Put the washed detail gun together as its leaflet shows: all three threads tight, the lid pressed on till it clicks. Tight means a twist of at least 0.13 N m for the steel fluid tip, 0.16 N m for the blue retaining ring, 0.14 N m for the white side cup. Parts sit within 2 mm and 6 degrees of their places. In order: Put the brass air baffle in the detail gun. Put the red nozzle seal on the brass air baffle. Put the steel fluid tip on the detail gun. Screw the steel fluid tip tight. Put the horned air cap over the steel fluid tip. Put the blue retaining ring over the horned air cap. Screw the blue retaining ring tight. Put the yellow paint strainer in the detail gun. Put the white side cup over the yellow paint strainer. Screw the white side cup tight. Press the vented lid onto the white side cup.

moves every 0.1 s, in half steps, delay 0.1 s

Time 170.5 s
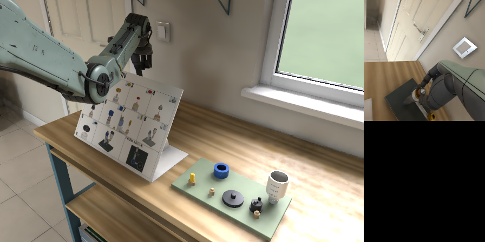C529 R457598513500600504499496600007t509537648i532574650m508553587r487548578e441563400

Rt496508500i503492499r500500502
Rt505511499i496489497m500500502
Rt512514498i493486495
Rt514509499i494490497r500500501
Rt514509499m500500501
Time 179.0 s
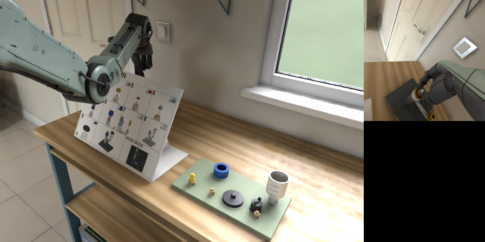C529 R457598513500600504498496600000t507545649i533566650m508553591r487548581e441563400

hold
Rt513509498
Ri496490495
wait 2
Rt501499500i500502500
Rt499496500i503504500
Rt498496500i503504500
Rt498498500i503502500
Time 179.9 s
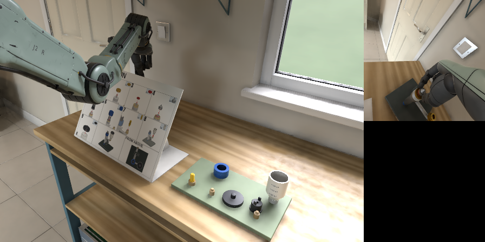C529 R457598513500600503498497600001t506541648i533570649m508553591r487548581e441563400

Rt498501500i503500500
Rt498502500i503498500
Rt498503500i502497500
Rt502505500i499495499
Rt508509500i495490498
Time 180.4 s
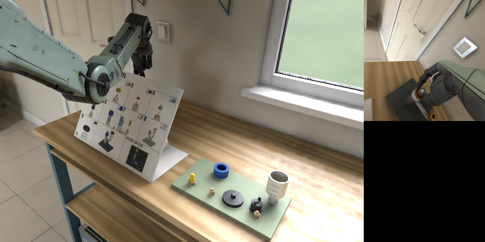C529 R457598513500600503499497600000t503543648i537568649m508553591r487548581e441563400

Rt512513499i492486496
Rt514508500i494490497
hold
Rt513508499i496491496
hold
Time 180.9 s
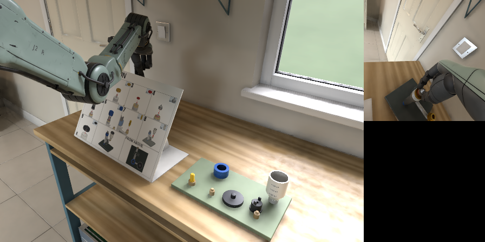C529 R457598513500600504498496600000t507545649i533566650m508553591r487548581e441563400

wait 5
Rt510513497i496487495
Rt506508498i499493497
Rt499500500i502500500
Rt497496500i504503500
Rt500494500i501505500
Rt505492500i495507500
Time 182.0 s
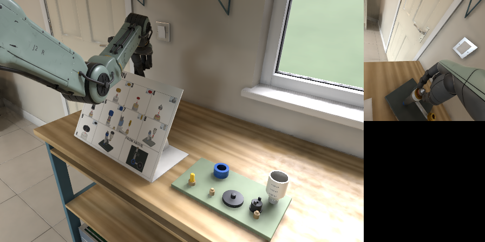C529 R457598513500600503499497600000t504542648i535569650m508553591r487548581e441563400

Rt511492500i490507500
Rt512494500i489506500
Rt499501500i502499500
Rt500501501i500500501m500499499r500500499
Rt504500500i496502500
